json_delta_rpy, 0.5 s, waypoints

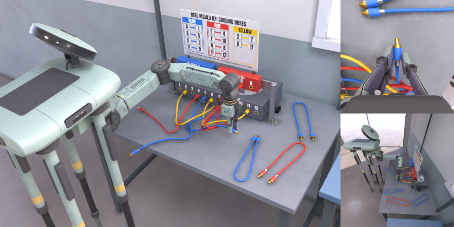R 583 -436 90, 0 -2 -100, -100 -6 0, 16. Base. Camera -596 -1094 1210, 61 52 -60, 59 -80 -11

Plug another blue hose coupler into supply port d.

{"arm": {"position": {"x": -59.0, "y": -52.2, "z": 61.4}, "rotation": {"roll": -10.9, "pitch": -0.8, "yaw": 27.2}, "grip": 0.00}}
